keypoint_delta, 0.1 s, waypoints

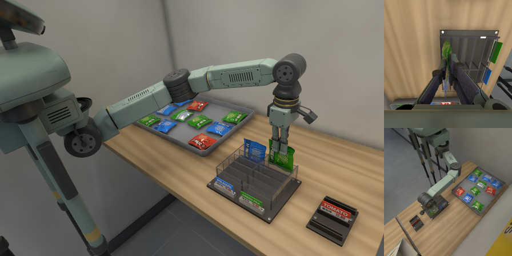R 217 485 617, -3 100 -2, -70 -3 -72, 6. Base. Camera 1438, -7 53 85, 99 12 0

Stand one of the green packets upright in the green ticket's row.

R501532502503500502497499496 B500500500
